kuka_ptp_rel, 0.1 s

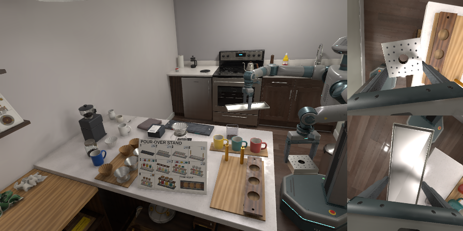R joints 92 6 -86 74 -89 95 -136, 659 52 183, 0 0 -100, -41 91 0, 117. L joints 40 112 -51 102 105 -78 -76, 326 711 194, 0 0 -100, 95 33 0, 108. Torso joints 791. Base. Camera 503 1699 923, 42 -79 -45, -90 -42 -10

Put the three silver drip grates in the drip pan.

R: PTP_REL {A1 -0.01, A2 -0.01, A3 0.00, A4 -0.05, A5 0.00, A6 0.00, A7 -0.04}
R: GRIP(107.1)
L: GRIP(97.5)
SET_base({forward 3.4, left -6.2, turn_left 0.36})
